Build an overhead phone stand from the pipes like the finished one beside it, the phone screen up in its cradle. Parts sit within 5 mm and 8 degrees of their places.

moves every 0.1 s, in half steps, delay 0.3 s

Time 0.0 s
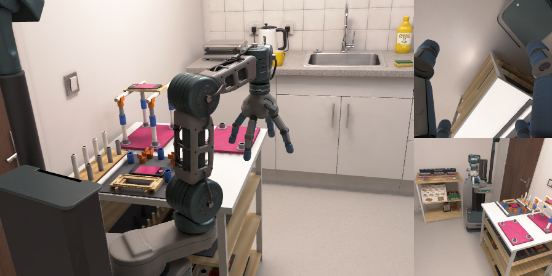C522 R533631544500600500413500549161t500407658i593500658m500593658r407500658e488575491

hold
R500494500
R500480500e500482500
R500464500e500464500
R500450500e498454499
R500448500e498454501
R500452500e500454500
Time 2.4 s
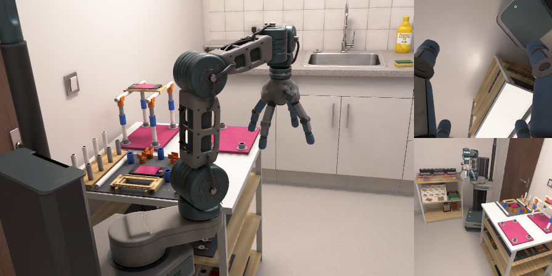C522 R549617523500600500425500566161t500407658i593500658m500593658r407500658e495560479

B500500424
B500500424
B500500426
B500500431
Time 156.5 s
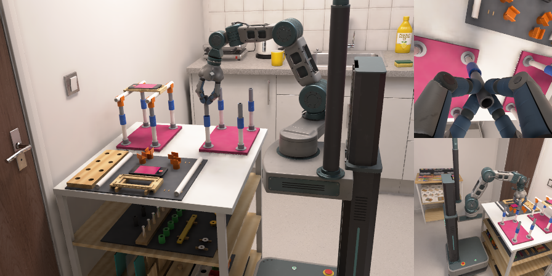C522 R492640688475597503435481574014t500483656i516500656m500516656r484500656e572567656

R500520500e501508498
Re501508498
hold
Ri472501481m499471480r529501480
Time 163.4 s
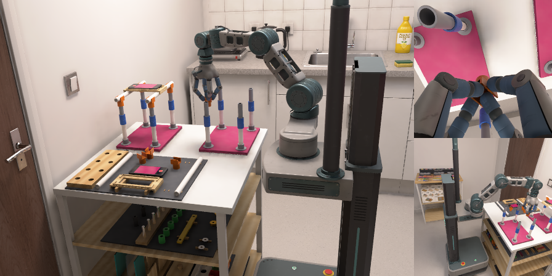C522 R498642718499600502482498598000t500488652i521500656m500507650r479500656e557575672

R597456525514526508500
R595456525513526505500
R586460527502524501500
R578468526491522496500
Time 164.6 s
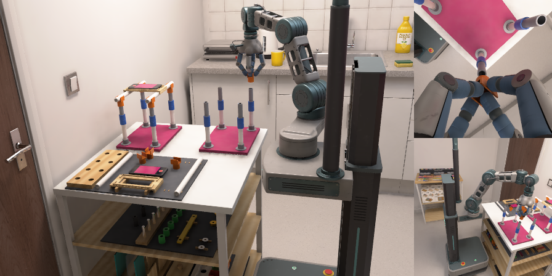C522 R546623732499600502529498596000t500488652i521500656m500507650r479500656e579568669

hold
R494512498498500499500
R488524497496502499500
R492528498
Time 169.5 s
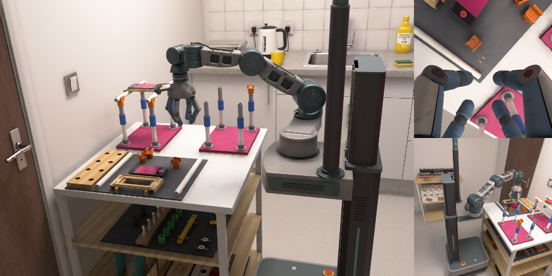C522 R466651651501600500538499592048t500467658i533500657m500534657r467500657e532596642

R487566488
R495546497
R500522500
hold
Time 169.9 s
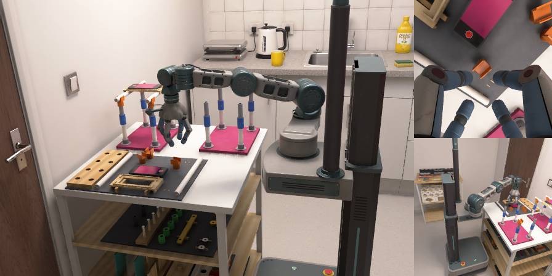C522 R459669643501600500540500592048t500467658i533500657m500534657r467500657e526613638

R500500500
hold
R500502500
R500516500
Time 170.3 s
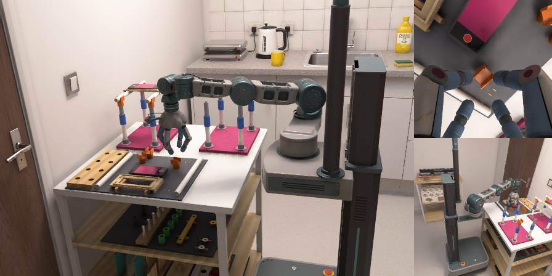C522 R458673643500600500540500592048t500467658i533500657m500534657r467500657e526617638

R500534500
R500552500
R500560500t500507500i494500500m500494500r506500500
R500554500t500513500i488500500m500488500r512500500
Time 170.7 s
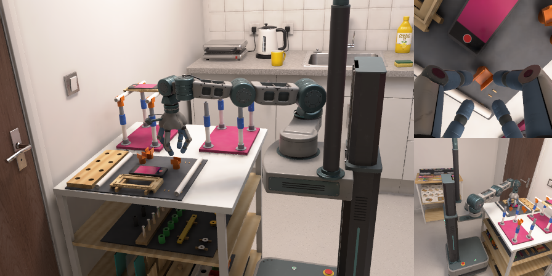C522 R458677643500600500540500592048t500467658i533500657m500534657r467500657e526620638

R500540500i488500500m500488500r512500500
R500520500i495500500m500495500r505500500
Rt500502499
R500504500t500505497i491500496m500494497r509500496
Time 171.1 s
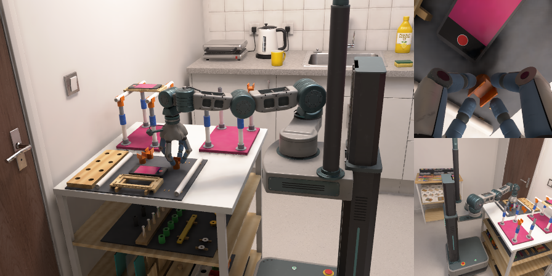C522 R458687643500600500540500592028t500477658i525500658m500524658r475500658e526631638

Rt500509496i485500493m500487494r515500493
Rt500510496i483500492m500485493r518500492
Rt500510495i481500491m500484492r519500491
Rt500510495m500484492
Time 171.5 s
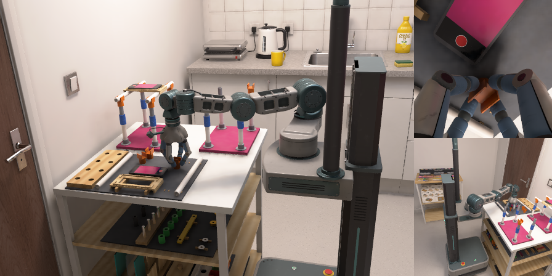C522 R458688643500600500540500592023t500480657i524500657m500522657r476500657e526632638

hold
R500498500m500484492
R501484504
R499468512500496500500
R492460539502486501500
R484462568502474501500
R481460588502468501500r519501490
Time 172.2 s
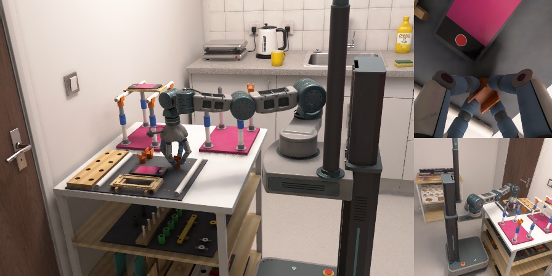C522 R458685644500600500539500592023t500480657i524500657m500522657r476500657e526629638

R480458594502466501500
R480456594502466501500
R484458593502466501500i480501490r519501491
R491458591502466501500
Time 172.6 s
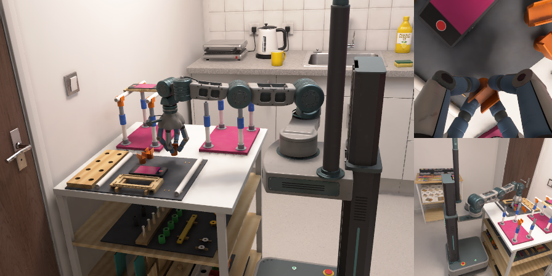C522 R454676661500600502518498598023t500480657i524500657m500522657r477500657e523619648

R500456589502464501500
R507456584502464501500i481501491r519501491
R518456581502466501500
R528454575504466501500
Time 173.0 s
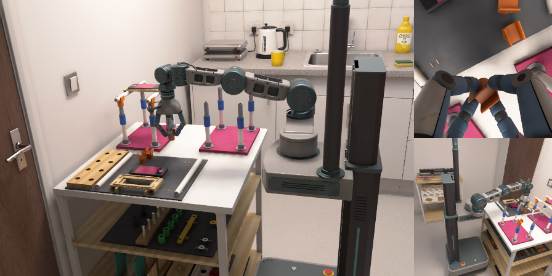C522 R452667680499600503492497600023t500480657i524500657m500522657r477500657e521608659

R537454572504466501500
R546454568502466501500
R553454566502466499500i481501491r519501491
R564452564502466499500i481501491r519501491
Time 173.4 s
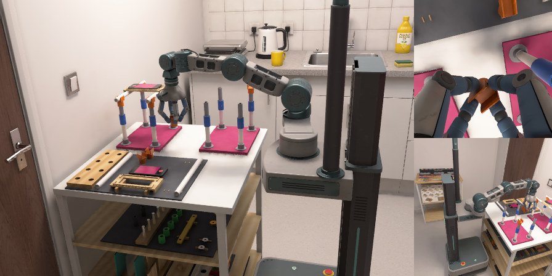C522 R457658697498600504467495594023t500480657i524500657m500522657r477500657e525597667

R569452559502466499500i481501491r519501491
R574452558502466499500i480501491r519501491
R574454558502466499500t500509496i480501491r519501491
R574454557503466497500i481501491r519501491
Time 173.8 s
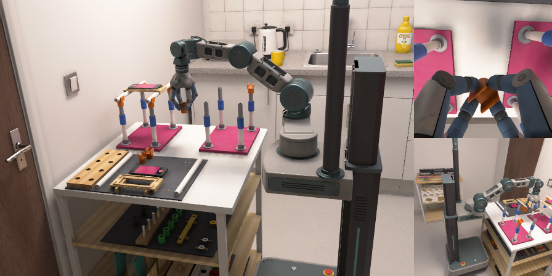C522 R470648711497600505444494583023t500480657i524500657m500522657r477500657e534587672

R574454557505466497500i481501491r519501491
R571454554506466500500i481501490r519501491
R571456554508468500500i480502490r519502491
R571458554508468500500i481502490r519502491
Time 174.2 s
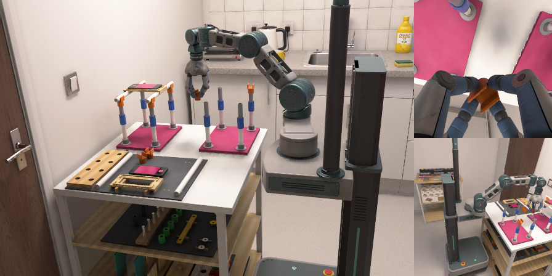C522 R486638723496600507425493565023t500480657i524500657m500522657r477500657e543578674

R565462552505468497500i481502491r519502491
R562468549502470494500i481502490r519502490
R553476543498472493500i481502490r519502490
R538492529497478495500i481502490r519502490
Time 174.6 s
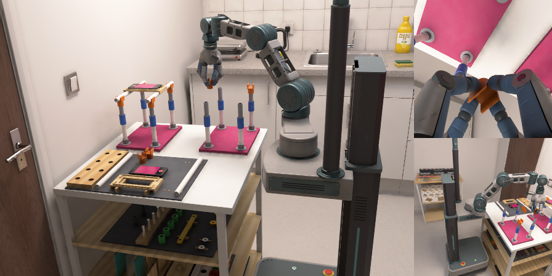C522 R500629735494599510411490545023t500480657i524500657m500522657r476500657e551573676

R523504516501486498500i481502490r519502490
R511508507i481502491r519502491
R502504501501498498500i481502491m500485493r519502491
Ri481502490r519502490
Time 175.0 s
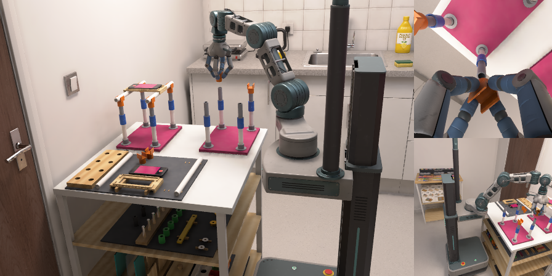C522 R509626742496600508405493530023t500480657i524500657m500522656r476500657e552572678

Ri481502490r519502490
Ri481502490r519502490
Ri481502490r519502490
Ri481502490r519502490
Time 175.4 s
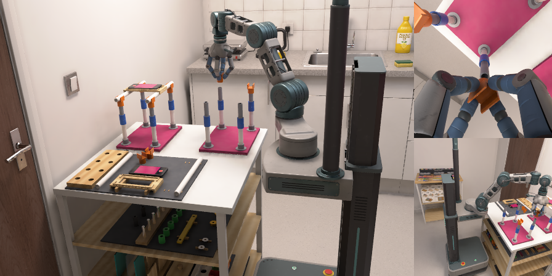C522 R509626742496600508404494529023t500480657i524500657m500522657r476500657e551572678

R498500499i481502491r519502491
Ri480502491r519502491
Ri480502491r519502491
Ri480502490r519502490
R501500498i480502490r519502491
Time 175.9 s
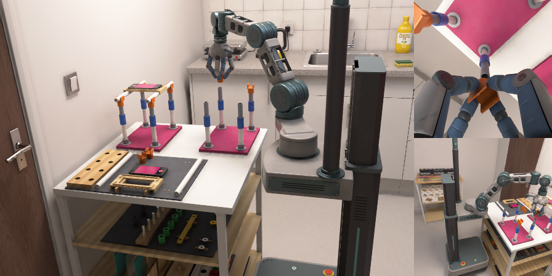C522 R509626742496600508405494529023t500480657i524500657m500522657r476500657e550572678

Ri480502490r519502491
R498506499498500499500i480502490r519502491
R497520503492500498500i480502490r519502491
R497528503490500497500i480502490r519502491
R497528503490500497500i480503490r519503491
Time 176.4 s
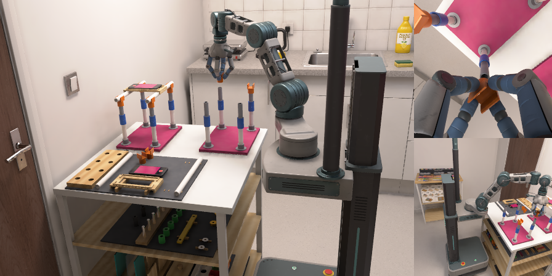C522 R509626742496600508405494529023t500480657i524500657m500522657r476500657e551572678

R498524501494500498500i480503490r519503491
R498526501496500499500i480503490r519503491
R498528501i480503490r520503491
R500528500i480503490r520503491
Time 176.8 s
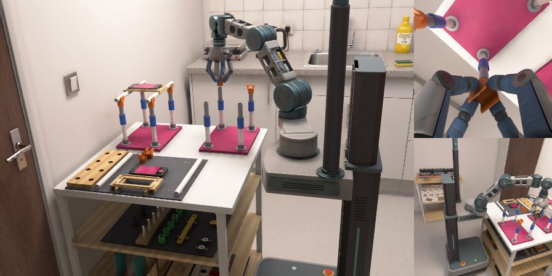C522 R508632742498600502404498530023t500480657i524500657m500522657r476500657e550578683

R500522500i480503490r520503490
R500510500t500508497i480503490r520503490
Ri480503490r520503490
Ri480503490r520503490
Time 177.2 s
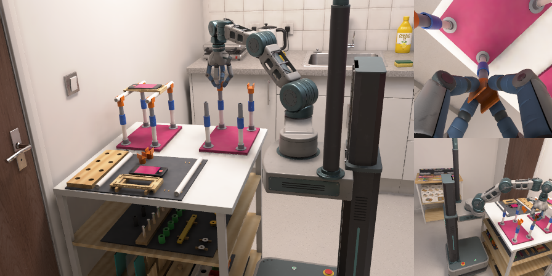C522 R508638742499600501405499530023t500480657i524500657m500522657r476500657e552584685

Rt500509496i480503490r520503490
Ri480503490r520503490
Ri480503490r520503490
R502500501i480503490r520503490
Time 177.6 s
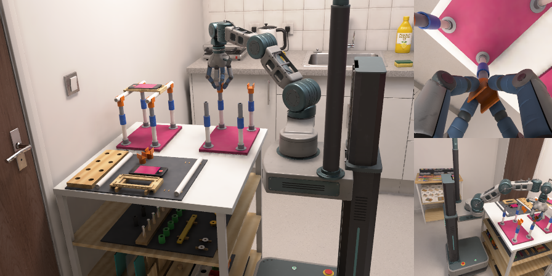C522 R508639743499600501404499530023t500480657i524500657m500522657r476500657e552584685

Ri480503490r520503490
Ri480503489r520503490
Ri480503489r520503490
Ri480503490r520503490
Rt500506497i485502493m500488495r515502493
R500498500t500502499i495501498m500496498r505501498
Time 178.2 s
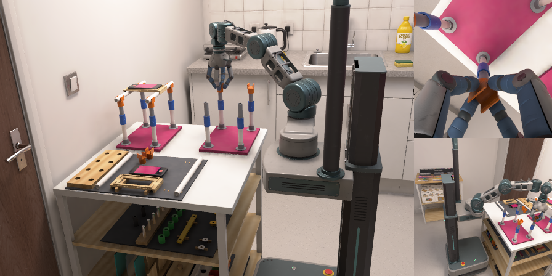C522 R508639743499600501404499530023t500480657i524500657m500522656r476500657e552584685

Rt500499500i501500500m500501500r499500500
Rt500497500i503500500m500503500r497500500
Rt500495500i505500500m500505500r495500500
Rt500485500i513500500m500514500r487500500
Rt500488500i510500500m500511500r491500500
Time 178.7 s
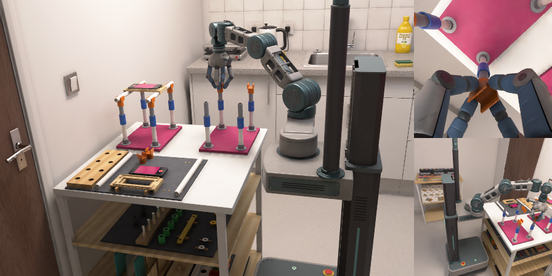C522 R508638743499600501404499530027t500478657i526500657m500524657r474500658e552584685

Ri505500500m500507500
hold
hold
hold
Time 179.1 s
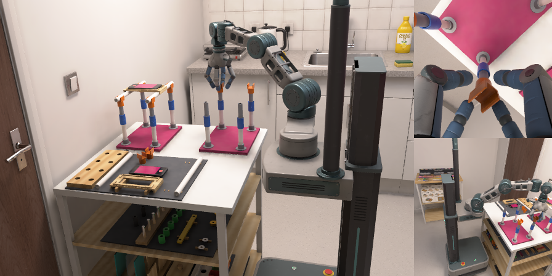C522 R508638743499600501404499530051t500465657i536500657m500535657r465500658e552584685

R500498500
hold
R500496500
R500492500
R500480500
R498464499504500501500
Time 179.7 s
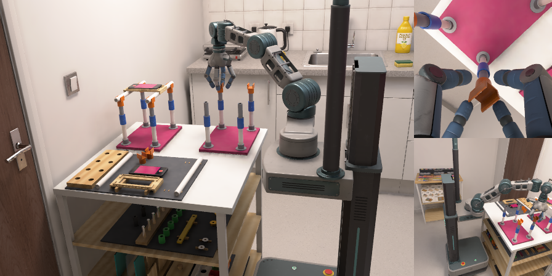C522 R508638743499600501404499530052t500464657i535500657m500535657r464500658e552584685

R501450498513500505500
R502440494522498510500i501500500m500501501
R503426495524498510500
R498418493520496509500
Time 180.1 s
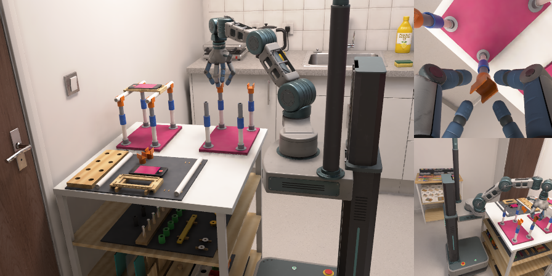C522 R508631743497600505405496529052t500464657i535500657m500535657r464500658e552577682

R480430474511494505500
R467450452504494501500
R453488436500494500500
R446524428498494499500
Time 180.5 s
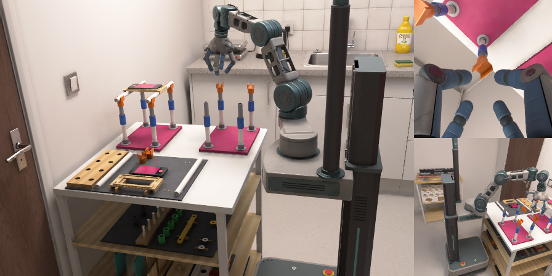C522 R507615741489598518404485525053t500464657i536500657m500536658r464500658e554568672

R454544430498496499500e521496476
R447550426498496501500e518494478
R440556422494494500500e505498483
R445556424490494497500e487504493
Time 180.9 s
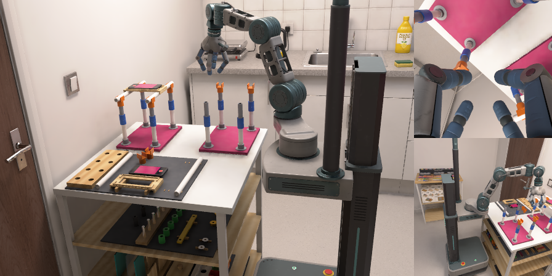C522 R497617727489598518404485522053t500464657i536500657m500536658r464500658e553565665

R444558428486494492500
R443558427482494489500
R440558429483496487500
R440558431485496488500
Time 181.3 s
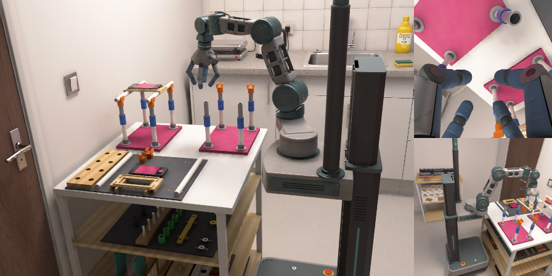C522 R485629710491599512402489519053t500464657i536500657m500536658r464500658e551566663

R437558434488494491500
R435558440
R430558443498496499500
R428558444499494502500
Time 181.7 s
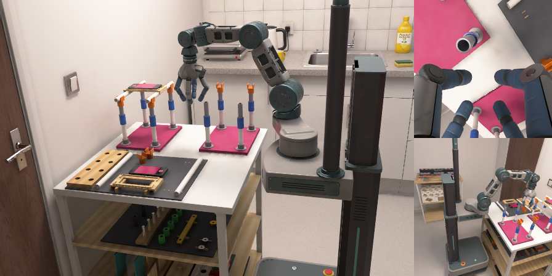C522 R473642695500600501401500516053t500464657i536500657m500536658r464500658e538570663

R422558451499494502500
R421558455499496502500
R417556460499496502500
R415556463502494501500
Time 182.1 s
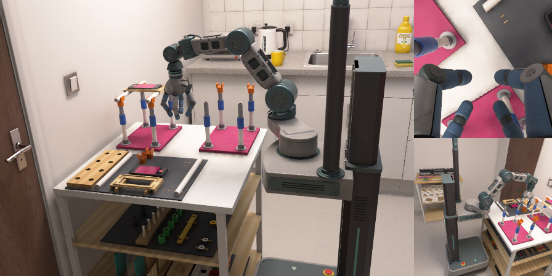C522 R458654683500600500401500512053t500464657i536500657m500536658r464500658e524575661

R417554468
R421550471499496502500e430558490
R437538479499496502500e447546490
R458526487e463530490
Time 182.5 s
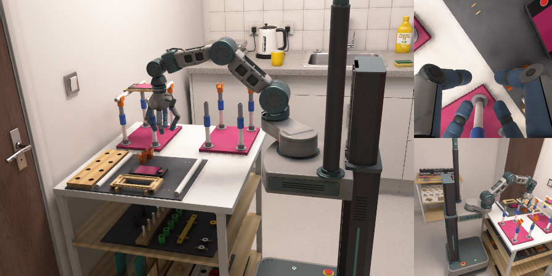C522 R440667675501600501400501509053t500464657i536500657m500536658r464500658e507585657

R477514492
R492506498
R499500502
hold
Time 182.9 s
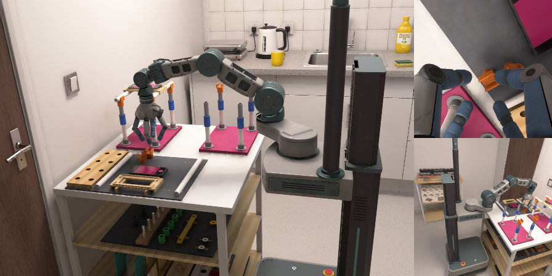C522 R430673671501600500400501507053t500464657i536500657m500536658r464500658e498592655

hold
R500512500
R500528500
R500542500
R498546499
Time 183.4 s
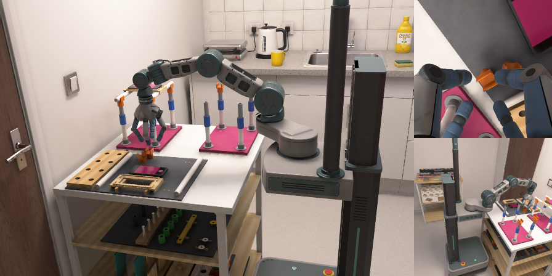C522 R430673671500600500400500507053t500464657i536500657m500536658r464500658e498593655

R500544500
R500534500t500502500i498500500m500497500r503500500
R498520499t500511500i489500500m500487500r512500500
R496508499t500511500i489500500r512500500
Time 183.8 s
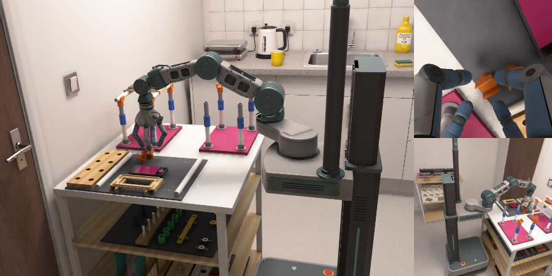C522 R429682671500600500400500507053t500464657i536500657m500536658r464500658e497596656

R494500500t500512500i488500500m500488500r512500500
R494498500t500505500i495500500r506500500
R494500500t500504500i495500500r504500500
R492500500t500502499i496500498m500494497r504500498
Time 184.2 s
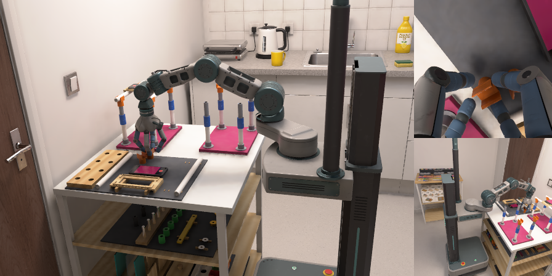C522 R429686671500600500400500507033t500474657i527500657m500526658r474500658e495598656

Rt500507496i490500495m500488494r510500495
Rt500510495i487500494m500484492r514500493
R500500500i489500494r511500494
Rt500510496m500484492r508500496
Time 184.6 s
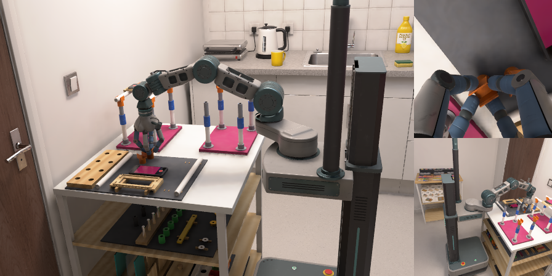C522 R427686671500600500400500507025t500478658i521500657m500522658r480500657e494598656

Rt500509496i497500499r504500498
R502486501i499500500
R506468500r502500499
R527452501
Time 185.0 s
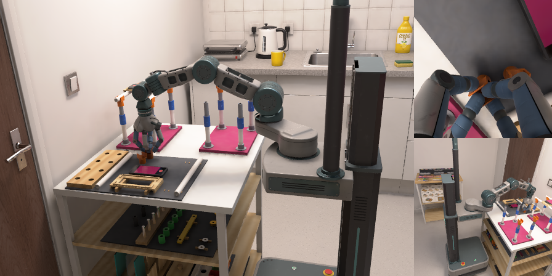C522 R427686671500600500400500507023t500479657i510500651m500521657r491500651e494598656

R553438502
R573428505e577440508
R581424505500500500500
R583426505
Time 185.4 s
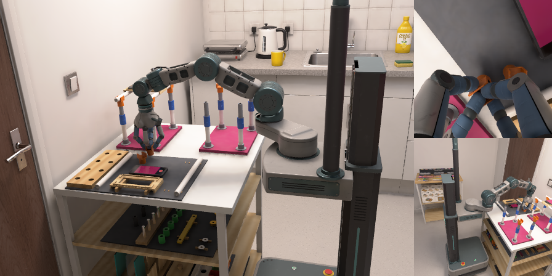C522 R431678671500600501400500507023t500479657i510500651m500521657r492500651e501591656

R584424503
R584424503501500498500
R584424503
R581424505500502500500
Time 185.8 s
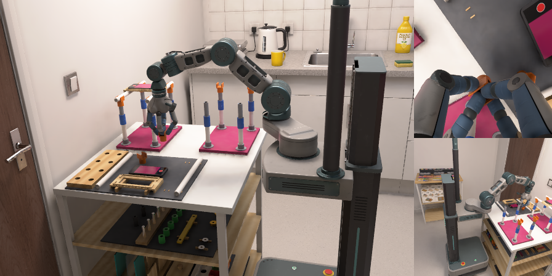C522 R448663672499600501400499508023t500479657i510500651m500521657r492500651e519578657

R583422505
R586424504503500503500
R588428502508500508500
R592436503512500511500
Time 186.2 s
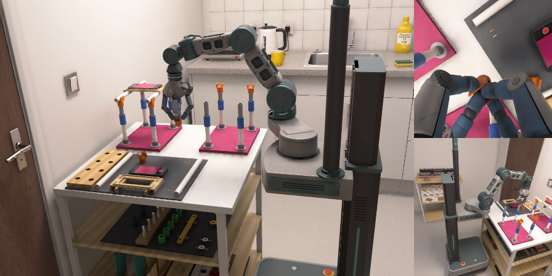C522 R465646674498600502400498508023t500479657i510500651m500521657r492500651e538568655

R598442505513500514500
R602452504513502512500
R607460503513502507500
R606470505506500500500
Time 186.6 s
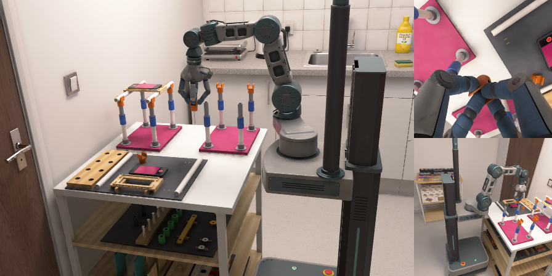C522 R484632675491599508401490508023t500479657i510500651m500521657r492500651e564561651

R606480507498500491500
R599490507488502484500
R591498507480502480500
R573502507484500483500
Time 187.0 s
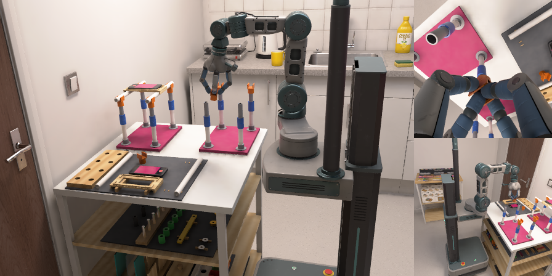C522 R507624676486598515401485507023t500479657i510500651m500521657r492500651e586561647

R552504505490500489500
R531502502
hold
hold
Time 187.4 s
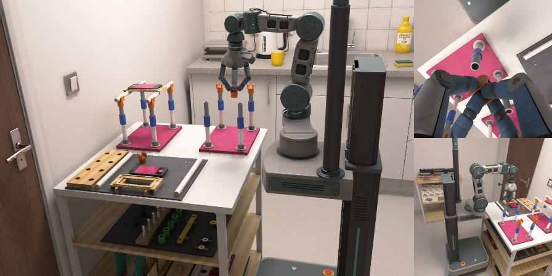C522 R525624677497600505400496509023t500479657i510500651m500521657r492500651e592561644

hold
hold
R500508500498504499500
R500516500496510499500
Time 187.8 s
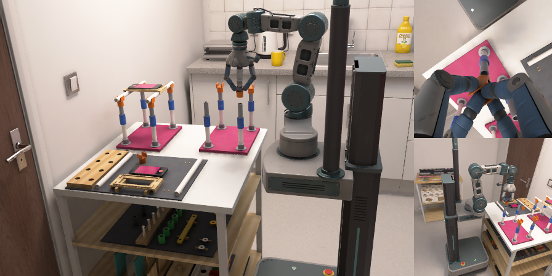C522 R527624677498600504400498509023t500479657i510500651m500521657r492500651e593561644

R500522500497514497500
R500524500497514497500e494496509
R500522500496510499500
R502520499
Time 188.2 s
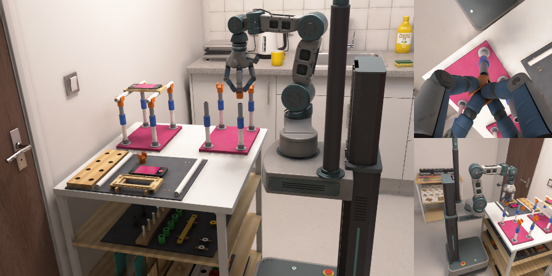C522 R527626677499600502401499514023t500479657i510500651m500521657r492500651e592561643

R500524500
R500526500
R500526500
R500524500
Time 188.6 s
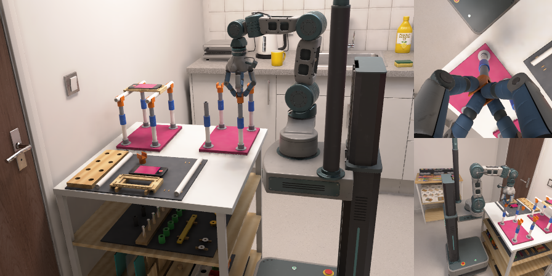C522 R527631677500600500402500520023t500479657i510500651m500521657r492500651e591561645

R500516500
hold
hold
hold
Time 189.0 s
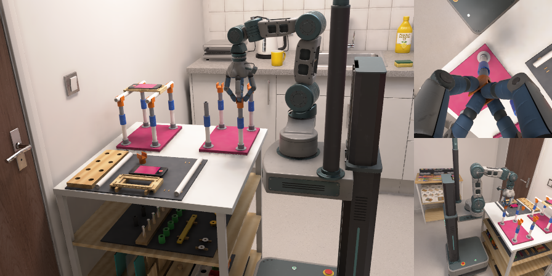C522 R527636677500600500402500519023t500479657i510500651m500521657r492500651e591561645

Rt500507497m500488495
R500500500t500502499m500496498r501500500
Rt500499500i501500500m500501500r499500500
R498498501t500497500i503500500m500503500r496500500
R500496500t500495500i506500501m500505500r494500501
R500492500t500486500i518500504m500514500r480500504
R500478500502502501500t500489501i520500505m500512500r479500505
